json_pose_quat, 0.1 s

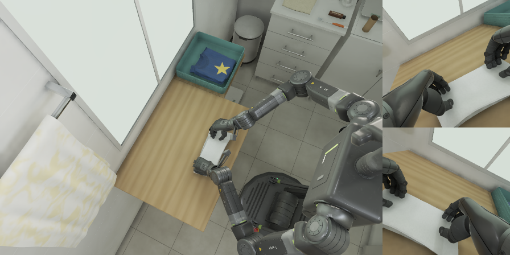R 506 -68 44, -1 25 -97, 100 4 1, 20, tips 15 29 124, 21 64 126, 4 64 125, -13 65 122, -27 67 109. L 498 86 41, 2 -26 -97, -100 -3 -1, 20, tips 15 -30 124, 21 -64 125, 4 -65 125, -13 -65 121, -27 -67 109. Base. Camera 329 426 1405, 22 -33 -92, -88 -47 -4
{"right": {"position": [0.506, -0.068, 0.044], "rotation": [0.091, -0.685, -0.717, -0.090], "gripper": 0.020, "thumb": [0.015, 0.029, 0.124], "index": [0.021, 0.064, 0.126], "middle": [0.004, 0.064, 0.125], "ring": [-0.013, 0.065, 0.122], "little": [-0.027, 0.067, 0.109]}, "left": {"position": [0.498, 0.086, 0.041], "rotation": [0.087, 0.712, -0.690, 0.097], "gripper": 0.020, "thumb": [0.015, -0.030, 0.124], "index": [0.021, -0.064, 0.125], "middle": [0.004, -0.065, 0.125], "ring": [-0.013, -0.065, 0.121], "little": [-0.027, -0.067, 0.109]}, "base": [0.000, 0.000, 0.000]}

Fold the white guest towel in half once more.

{"right": {"position": [0.506, -0.066, 0.035], "rotation": [0.091, -0.686, -0.716, -0.091]}, "left": {"position": [0.498, 0.085, 0.034], "rotation": [0.086, 0.712, -0.691, 0.095], "thumb": [0.015, -0.029, 0.124], "middle": [0.004, -0.064, 0.125]}}
